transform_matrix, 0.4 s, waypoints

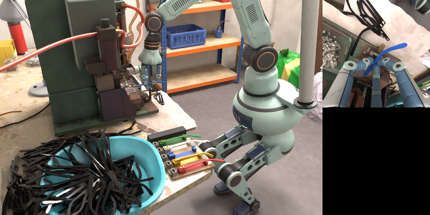R 474 -100 99, 14 0 -99, 1 100 0, 9, tips 0 -16 148, 9 6 147, -9 6 147. Base. Camera 847 926 593, -34 -80 -49, -92 40 -3
matrix: -0.990 0.009 0.142 0.474 0.008 1.000 -0.003 -0.100 -0.142 -0.002 -0.990 0.099; gripper: 0.009; thumb: 0.000 -0.016 0.148; index: 0.009 0.006 0.147; middle: -0.009 0.006 0.147
base: 0.000 0.000 0.000

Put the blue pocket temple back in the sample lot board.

matrix: -0.990 0.008 0.140 0.439 0.008 1.000 -0.003 -0.035 -0.140 -0.002 -0.990 0.104; gripper: 0.004; thumb: 0.000 -0.013 0.147; index: 0.009 0.003 0.147; middle: -0.007 0.003 0.146
